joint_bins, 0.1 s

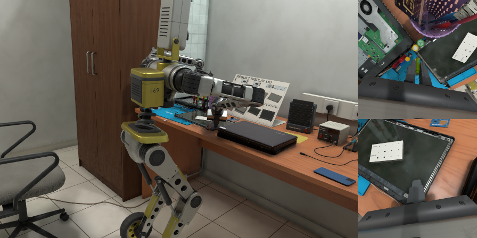R joints 79 25 -110 112 -144 45 60, 407 46 772, 38 51 -78, 79 -61 -2, 0. L joints 112 59 -121 88 -80 77 166, 489 371 888, 6 2 -100, -63 -78 -5, 10. Torso joints 337. Base. Camera -671 -1324 1320, 49 82 -29, 86 -50 4

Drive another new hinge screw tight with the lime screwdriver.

128 128 128 128 128 128 128 0 127 127 128 127 128 128 130 0 128 128 128 128
